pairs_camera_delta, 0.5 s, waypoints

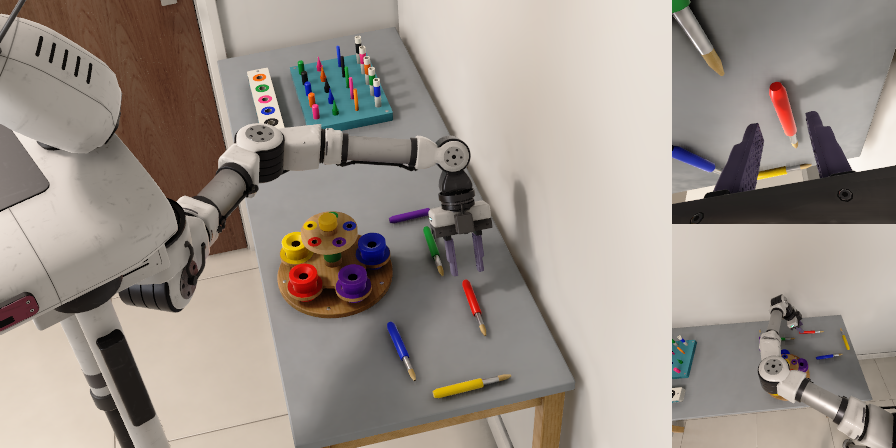R 254 84 1782, 16 96 21, 98 -18 5, 40. Base. Camera 1334, -10 -74 -67

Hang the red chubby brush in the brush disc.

position x=+6 y=+42 z=+8 rotation rx=+0.5 ry=+0.3 rz=-0.3 | base forward=+0 left=+0 turn_left=+0.0
